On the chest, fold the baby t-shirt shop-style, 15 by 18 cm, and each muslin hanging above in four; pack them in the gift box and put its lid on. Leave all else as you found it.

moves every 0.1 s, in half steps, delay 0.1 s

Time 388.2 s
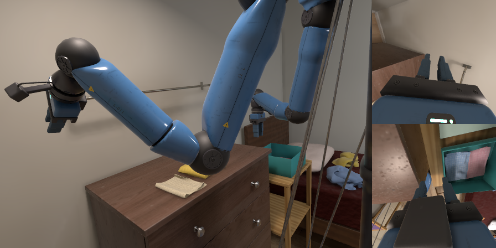C510 R596581545498600496570504571042e617540472 L411517382435558549468421552022e510536363

hold
hold
hold
hold
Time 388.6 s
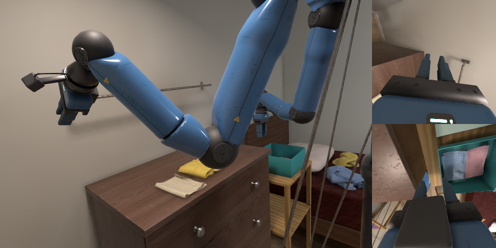C510 R602583547495600495570506571042e619540472 L418513385434557548469421552022e511536363

hold
hold
hold
B500500500
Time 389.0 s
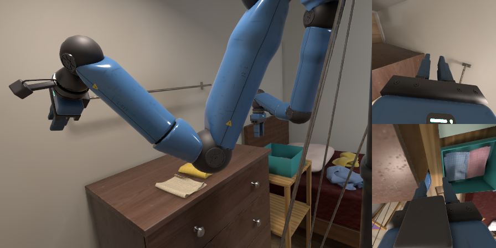C510 R598582545497600496570505571042e618540472 L414515383435558549468421552022e511536363

R502508500e500506500 L502506502e500506500
R494520498e500520500 L494524498e500520500
R494530498e500534500 L492538496e498534500
R498532498e500536500 L496536498e498536500
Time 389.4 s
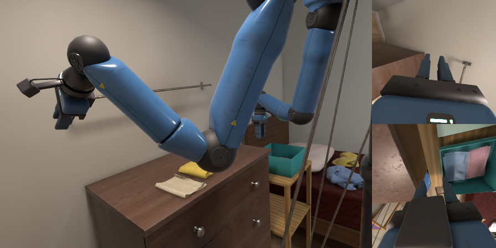C510 R600585546496600496570506571042e618542472 L416516384434558548469421552022e511538363

R502524500e500526500 L502522500e498526500
hold
hold
hold
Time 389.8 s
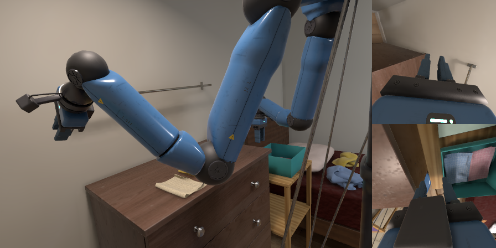C510 R599590546496600496570506571042e618547472 L415522383434558549469421552022e511544363

hold
hold
R494486498504500502500
R490472498508500504500
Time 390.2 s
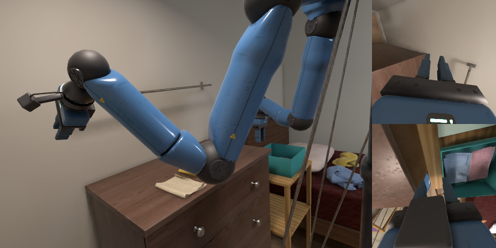C510 R599590546496600496570506571042e618547472 L415522383434558548469421552022e511543363

R484464495510500506500
R478460491510500506500
R473462489510500506500
R469468487508500506500
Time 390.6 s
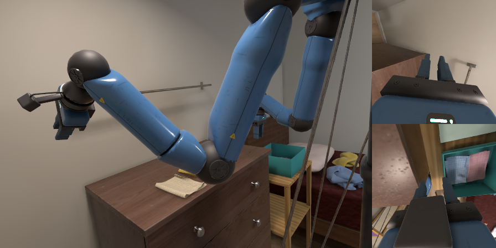C510 R595582545493600503570503571042e618548469 L415522384434558548469421552022e511543363

R463478482506502504500
R457488476
R448492468502500500500
R438492461502500502500
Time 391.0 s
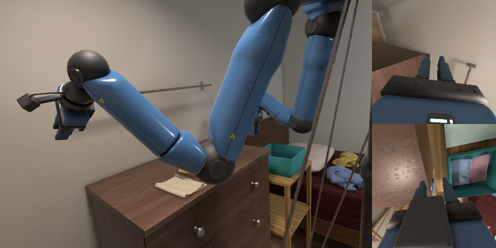C510 R587577541490599508571501571042e617549465 L415522383434558548469421552022e511543363

R430494451502500502500
R425494445
R423496442502500502500
R421496440
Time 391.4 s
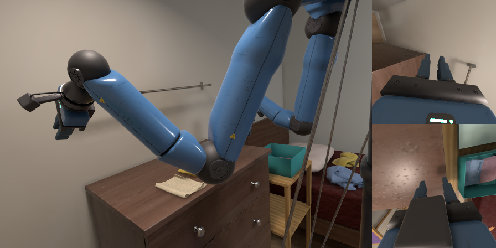C510 R572576530490599510571500571042e614550461 L415522383434558548469421552022e511543363

R423496438
R425498437
R429498435500498500500
R429498433 L500500500
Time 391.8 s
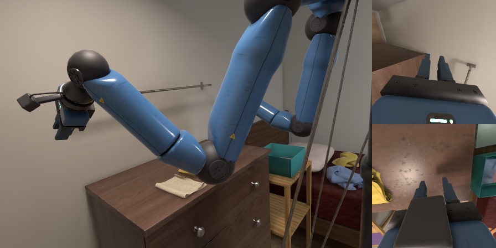C510 R555575516490599511571500571042e612550457 L415522383434558548469421552022e511543363

R431498433500500500500
R431498431498500498500
R430496427
R430496425498500498500
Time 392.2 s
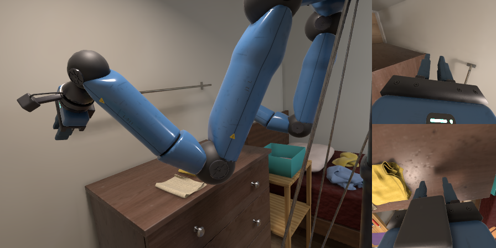C510 R540575501491599511570498571042e607549455 L415522383434558548469421552022e511543363

R430498425498498496500
R430498425496498496500
R430498425496500496500
R432498427496500496500
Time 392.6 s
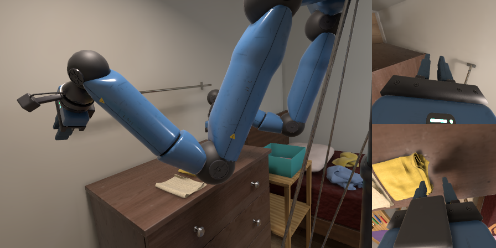C510 R525574484494599510570497572042e598547454 L415522383434558548469421552022e511543363

R437498429
R439498429496498498500
R441498433496498496500
R443498437498500496500
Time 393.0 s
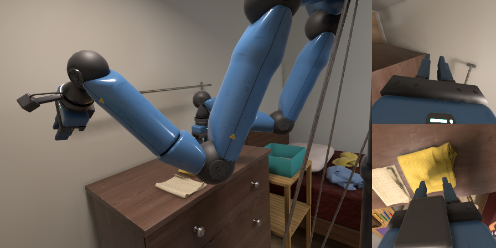C510 R510574467496600508569497572042e586543451 L415522383434558548469421552022e511543363

R447500440498500496500
R451500444
R455502446498500498500
R457504448
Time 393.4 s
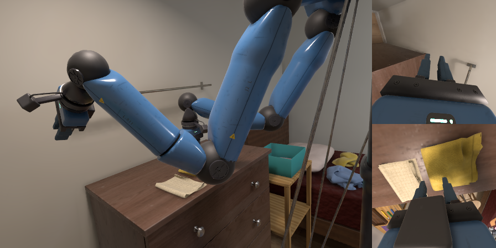C510 R498574454500600507569496572042e575538447 L415522383434558548469421552022e511543363

R457508446498500498500
R459510446500500496500
R459512448
R462512450498500498500
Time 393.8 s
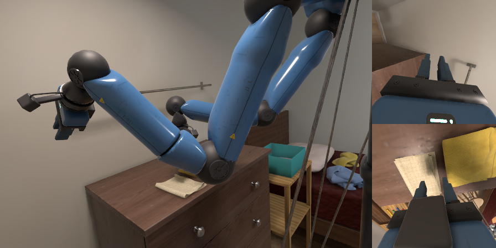C510 R489576442503600506569494572042e566531442 L415522383434558548469421552022e511543363

R466512454498500498500
R468512457500500498500
R474510463500500498500
R479508471
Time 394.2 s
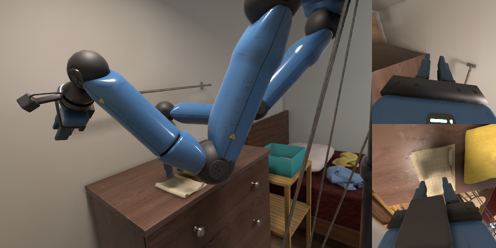C510 R481579431505600506569492572042e558523437 L415522383434558548469421552022e511543363

R485506479
R491504486500500500500
R496502494
hold
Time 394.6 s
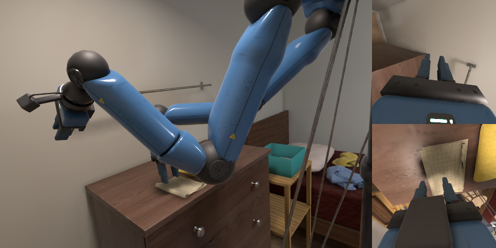C510 R477581426506600506569492572042e553517434 L415522383434558548469421552022e511543363

hold
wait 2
R500500502
R502500502
R502498502
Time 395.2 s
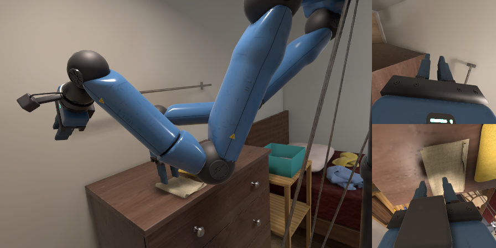C510 R477581426505600506569492572042e553517434 L415522383434558549469421552022e511543363

hold
hold
hold
R500514500500498500500
R502528502
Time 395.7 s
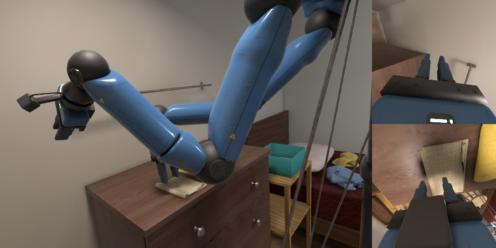C510 R477581426505600506569492572042e553518434 L415522383434558549469421552022e511543363

R502532502
R502532502
R500526500
R500520500
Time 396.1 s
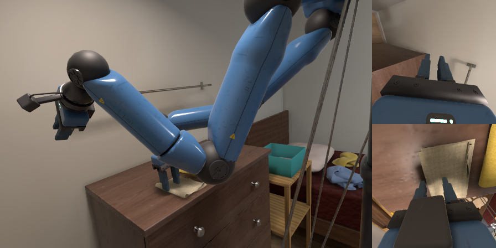C510 R478588427506600506569492572042e553517434 L415522383434558548469421552022e511543363

R500514500
R500512500
R500510500
R502506500500500500497
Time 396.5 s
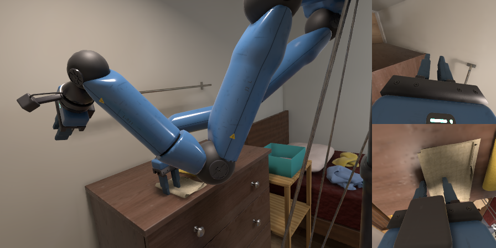C510 R478591426505600506569492572042e552516434 L415522383434558548469421552022e511543363

R504506502
R504508504500500498492
R506506506
R510506508502500498493
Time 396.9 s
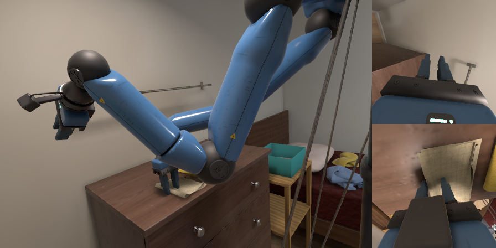C510 R477591426505600505568493573035e552516434 L415522383434558548469421552022e511543363

R510506508
R510506508502500496494
R512506509504500496500
R510506510504500496495
